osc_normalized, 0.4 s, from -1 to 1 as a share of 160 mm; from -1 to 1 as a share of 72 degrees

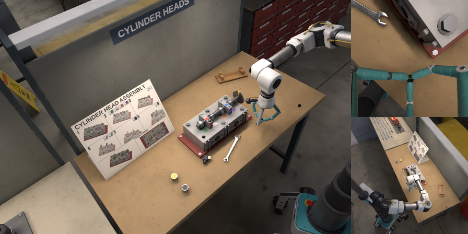R 435 -157 860, 0 0 -100, -14 -99 0, 8, tips 0 -9 166, 10 5 166, -9 6 167. Base. Camera 398 783 1952, 32 -58 -75, -92 -38 -10

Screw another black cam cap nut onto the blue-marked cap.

[0.246, 0.009, 0.474, -0.002, -0.006, 0.509, 1.00, 0.000, 0.000, 0.000, 0.000, 0.000, 0.000, 0.000, 0.000, 0.000, 0.000, 0.000, 0.000]
